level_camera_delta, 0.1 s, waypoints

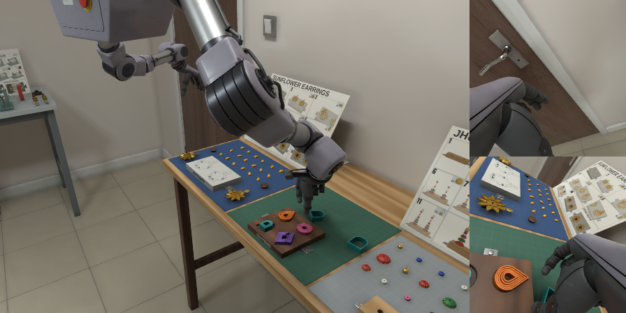R 179 554 824, 0 100 0, -2 0 100, 24, tips 15 20 124, 23 74 125, 5 43 74, -11 40 66, -27 38 59. L -209 455 1644, 0 100 0, -67 0 -74, 96, tips 15 12 123, 26 -105 124, 5 -106 125, -16 -106 122, -40 -102 103. Base. Camera 614, -1 44 90, 100 3 0

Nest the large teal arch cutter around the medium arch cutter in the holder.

R536509512499514499499t500500500i500500500m500500499r500500500l500500500 L500500500 B500500500
